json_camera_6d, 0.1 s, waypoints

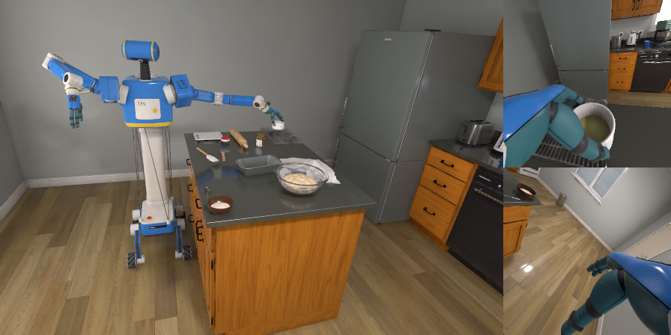R -904 -237 1534, -6 91 42, 27 42 -87, 96, tips 15 -12 123, 21 106 124, 4 106 125. L 202 -335 2223, 36 93 0, -69 26 -68, 81, tips 15 2 124, 21 -95 126, 4 -94 125. Base. Camera 780, 6 -91 -42
{"right": {"position": [-0.904, -0.237, 1.534], "rotation": [0.960, -0.064, 0.273, 0.274, 0.420, -0.865], "gripper": 0.096, "thumb": [0.015, -0.012, 0.123], "index": [0.021, 0.106, 0.124], "middle": [0.004, 0.106, 0.125]}, "left": {"position": [0.202, -0.335, 2.223], "rotation": [0.632, -0.248, -0.734, -0.685, 0.264, -0.679], "gripper": 0.081, "thumb": [0.015, 0.002, 0.124], "index": [0.021, -0.095, 0.126], "middle": [0.004, -0.094, 0.125]}, "base": [0.000, 0.000, 0.000]}

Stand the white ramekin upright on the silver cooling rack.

{"right": {"position": [-0.905, -0.236, 1.533], "rotation": [0.960, -0.065, 0.273, 0.274, 0.419, -0.866], "gripper": 0.096, "thumb": [0.015, -0.012, 0.123], "index": [0.021, 0.106, 0.124], "middle": [0.004, 0.106, 0.125]}, "left": {"position": [0.213, -0.339, 2.253], "rotation": [0.669, -0.264, -0.695, -0.632, 0.291, -0.718], "gripper": 0.067, "thumb": [0.016, -0.018, 0.125], "index": [0.021, -0.081, 0.127], "middle": [0.004, -0.089, 0.125]}, "base": [0.000, 0.000, 0.000]}
